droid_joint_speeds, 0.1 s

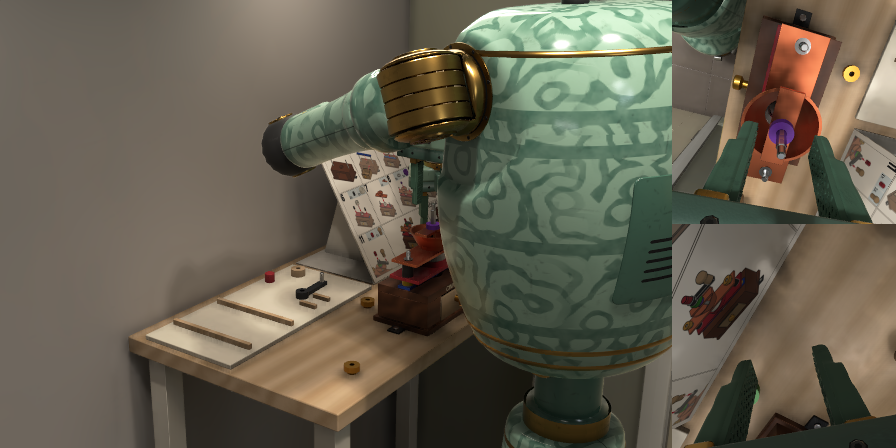R joints 54 18 -49 71 85 -119 -81, 538 -165 89, 1 -1 -100, -38 -92 0, 43. L joints 71 10 -75 108 120 -135 77, 359 -10 211, 1 0 -100, 91 42 1, 40. Torso joints 396. Base. Camera -888 939 697, 81 -49 -32, -52 -85 0

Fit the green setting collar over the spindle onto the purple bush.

[-0.13, -0.29, -0.19, 0.06, -0.20, 0.08, 0.32, 0.61, -0.25, 0.56, -0.10, 0.65, -0.20, 0.12, 0.57, 0.63, -0.001, 0.000, 0.000, 0.00]
